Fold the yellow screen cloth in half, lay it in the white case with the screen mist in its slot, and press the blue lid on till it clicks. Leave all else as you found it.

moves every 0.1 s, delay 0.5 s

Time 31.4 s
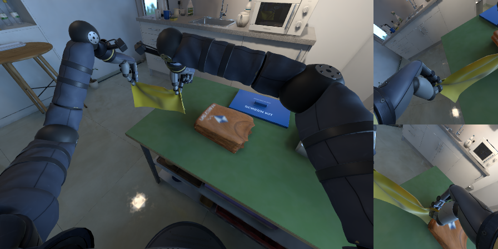C547 R490576371494600504527498596000t516530624i523544623m506542623r490543556l478542551e560538309 L441576387508600500468502405000t518467623i523454624m505459622r490458556l478458551e405581312

B502500426
R501499500 L501499500 B503500423
B503500422
B502500422
B502500424
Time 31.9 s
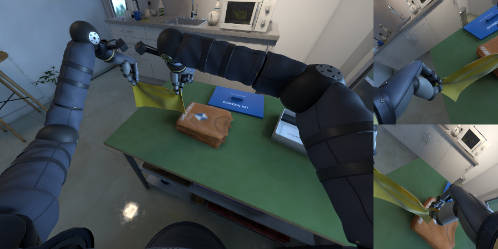C547 R490576371494600504527498596000t516530624i523544624m506542623r490543556l478542551e559538310 L441576387508600500468502405000t518467623i523454624m505459622r490458556l478458551e404581311

B502500428
B502500434
B502500441
B502500450
R499500499 L499500499 B501500460
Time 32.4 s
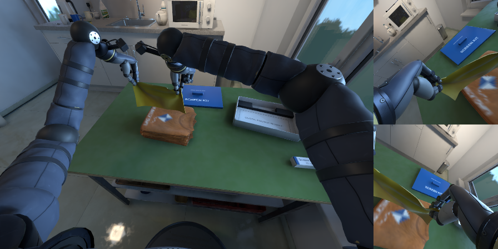C547 R490576371494600504528498596000t516531623i524544624m506542623r490543556l478542551e561538308 L441576387507600500468502405000t519467623i523454624m505460622r490458556l478458551e407581314

B501500470
R498499499 L498499499 B501500482
L498499499
R498500500 L498500499
hold
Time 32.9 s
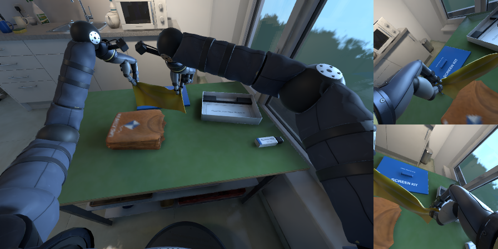C547 R490576371494600504528498596000t516531623i524544624m506542623r490543556l478542551e560538309 L441576387507600500468502405000t519467623i523454624m505460622r490458556l478458551e405581312

hold
hold
L500500500
hold
hold
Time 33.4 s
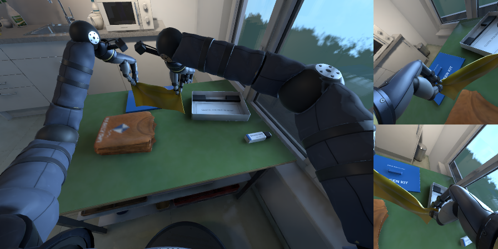C547 R490576371494600504528498596000t516531623i524544624m506542623r490543556l478542551e558538310 L441576387507600500468502405000t519467623i523454624m505460622r490458556l478458551e404581311

hold
hold
hold
hold
hold
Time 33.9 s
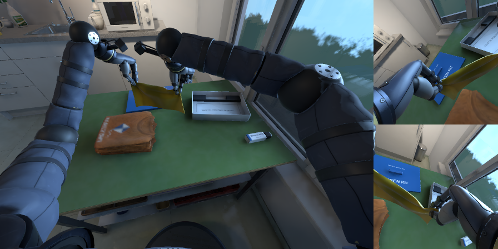C547 R490576371494600504528498596000t516531623i524544624m506542623r490543556l478542551e558538310 L441576387508600500468502405000t519467623i523454624m505460622r490458556l478458551e404581311

hold
hold
R510501500501499500500 L509501498501499500500
R520502500501498500500 L519502496501498500500
R532503500501497500500 L530503494501497500500
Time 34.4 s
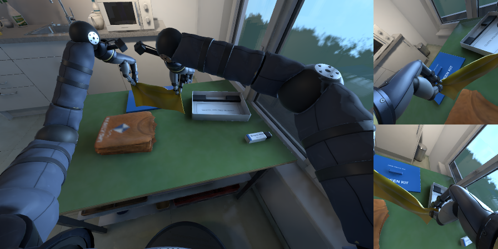C547 R490576371494600504528498596000t516531623i524544624m506542623r490543556l478542551e558538310 L441576387508600500468502405000t519467623i523454624m505460622r490458556l478458551e404581311

R538504499501496500500 L536503493501496500500
R541505499501496500500 L539505493501496500500
R542505500501496500500e542503489 L540505493501496500500
R542505500501495500500 L540505492501496500500
R542504500501495500500 L540504492502495500500
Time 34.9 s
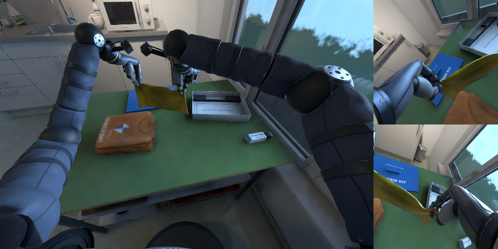C547 R495576371494600505526496596000t516531623i524544624m506542623r490543556l478542551e563539310 L446576386508600501470503405000t519467623i523454624m505460622r490458556l478458551e405582311

R542504500501496500500 L540504492502495500500
R542505500501496500500 L540505492501496500500
R542505500501496499500e533504481 L540505492501496499500
R542505500501495499500 L541505492501496499500
R541504500501495500500 L541504492501496500500
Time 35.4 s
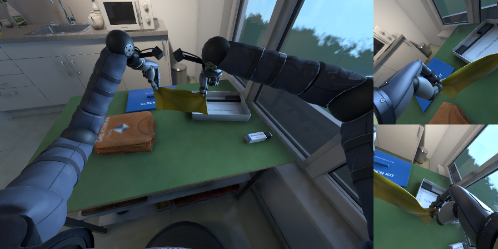C547 R520579371494600507517494598000t516531623i524544624m506542623r490543556l478542551e589542304 L469579382507600504478506403000t519467623i523454624m505460622r490458556l478458551e417586315

R541505499501496500500 L541504492501495500500
R542504500501496500500 L540505492502495500500e526497504
R541504500501496500500 L540505492502496500500e519490506
R539506501501495500500 L539505492501496499500e515484507
R536509502501495499500 L536508493501495499500e513482507
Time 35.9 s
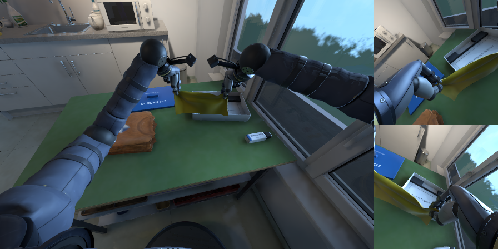C547 R542582372494599509509492599000t516531623i524544624m506542623r490543556l478542551e607546293 L492582378508599507486508401000t519467623i523454624m505460622r490458556l478458551e432588318

R527516503502497499500 L526516497e504488504
R517524504 L516524502501499500500e497494502
R507527507501500500500 L507527508501500499500e494502499
R502526511501500500500 L501526512501500499500e496508497
R500521516 L500522516e498508497
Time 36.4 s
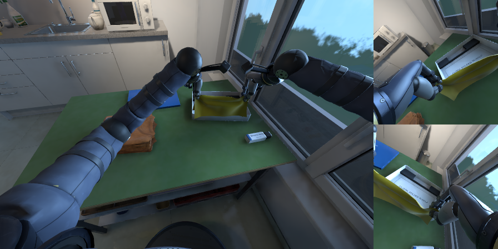C547 R564585372493599510501490599000t516531623i524544624m506542623r490543556l478542551e619550282 L513585374507599510495511401000t519467623i523454624m505460622r490458556l478458551e442582322

R501517520501500500500 L500518519501500500500
R500515522 L500515521
R500513522501500500500 L500513522501500500500
R500512521502500500500 L500512521
R501513519 L501512520502500500500
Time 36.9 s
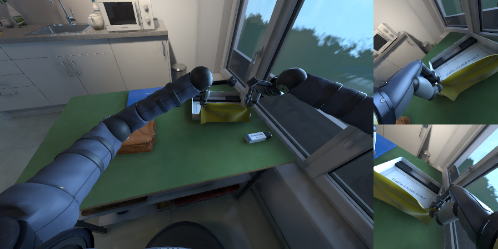C547 R569598377493599512499488599000t516531623i524544624m506542623r490543556l478542551e620556282 L517598379508599512496512401000t519467623i523454624m505460622r490458556l478458551e442582322

R501513518 L501513519
R501513518e488502511 L500513518
R500514517e488503510 L500514517
R500513517 L500514516
R500514515 L500513515
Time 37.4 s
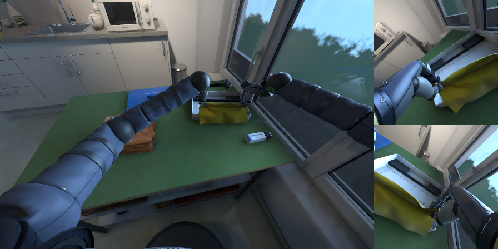C547 R569606389493599514499486599000t516531623i524544624m506542623r490543556l478542551e613560288 L518606390507599513496514401000t519467623i523454624m505460622r490458556l478458551e445583321

R501513514 L501513514
R501512513 L501512513
R500512511 L500512511
R500511510 L500511509
R500509509 L500510509
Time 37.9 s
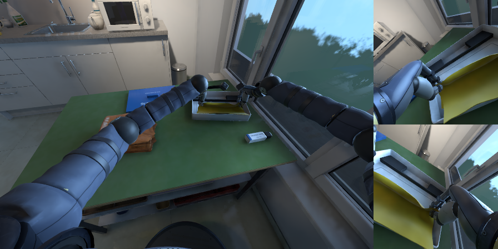C547 R569613398493599514499486599000t516531623i524544624m506542623r490543556l478542551e606563294 L518613400507599514496514401000t519467623i523454624m505460622r490458556l478458551e449583321

R500509508 L500509508
R500508507 L500508507
R501505505
L499503502
hold
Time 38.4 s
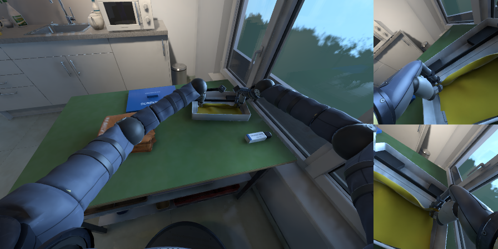C547 R569619404493599514499486599000t516531623i524544624m506542623r490543556l478542551e600567298 L518619406507599514496514401000t519467623i523454624m505460622r490458556l478458551e453583321

L500502500
hold
hold
R501498502 L500498503
R501496504501500500500 L500495506
